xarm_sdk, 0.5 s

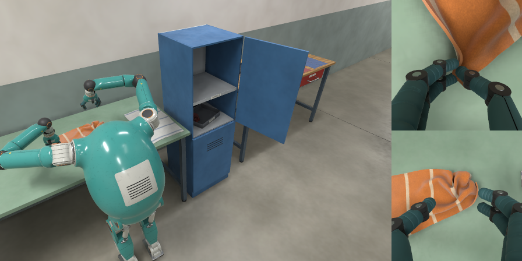R 590 -51 1034, 52 0 -85, -1 -100 -1, 60, tips 0 -39 146, 12 38 147, -12 38 147. L 482 250 850, 11 -1 -99, -42 -90 -4, 0, tips 0 7 145, 12 -5 148, -12 -4 146. Base. Camera -1046 291 1908, 65 -49 -58, -61 -80 0
right.set_servo_cartesian([590.4, -50.7, 1033.7, -179.7, -31.4, -0.7])
right.set_gripper_position(402)
right.move_thumb(0.0, -39.0, 145.5)
right.move_index(11.5, 37.8, 146.6)
right.move_middle(-11.5, 37.6, 146.5)
left.set_servo_cartesian([481.7, 249.8, 850.0, -177.9, -5.8, -25.3])
left.set_gripper_position(0)
left.move_thumb(0.0, 7.0, 145.5)
left.move_index(11.5, -5.1, 147.5)
left.move_middle(-11.5, -4.4, 146.4)
base.move(0.0, 0.0, 0.0)

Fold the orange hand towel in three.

right.set_servo_cartesian([576.4, -16.6, 1037.0, -179.6, -30.3, -0.5])
right.set_gripper_position(404)
right.move_thumb(0.0, -39.3, 145.5)
right.move_index(11.5, 38.2, 146.6)
right.move_middle(-11.5, 38.0, 146.6)
left.set_servo_cartesian([439.9, 305.8, 847.5, -178.4, -3.9, -33.4])
left.move_thumb(0.0, -7.4, 138.2)
left.move_index(11.5, 8.0, 141.4)
left.move_middle(-11.5, 6.3, 142.0)
base.move(-0.1, -0.1, 0.0)
